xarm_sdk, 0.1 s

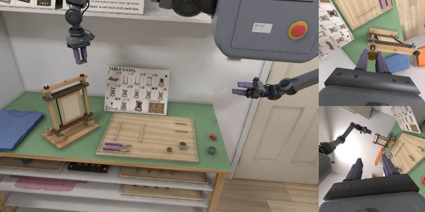R 324 -70 1106, -13 99 10, 48 15 -86, 56. L 245 739 1216, 1 0 -100, -83 55 -1, 25. Base. Camera -726 264 1593, 85 6 -52, 10 -99 5
right.set_servo_cartesian([324.3, -69.7, 1106.2, -83.5, -29.7, 4.5])
right.set_gripper_position(508)
left.set_servo_cartesian([245.1, 739.1, 1215.9, -179.4, 0.1, -123.7])
left.set_gripper_position(229)
base.move(0.0, 0.0, 0.0)

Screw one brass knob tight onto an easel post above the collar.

right.set_servo_cartesian([324.3, -69.7, 1106.2, -83.5, -29.8, 4.5])
left.set_servo_cartesian([245.7, 746.8, 1186.9, -179.8, 0.7, -121.2])
left.set_gripper_position(13)
base.move(0.0, 0.2, 0.0)
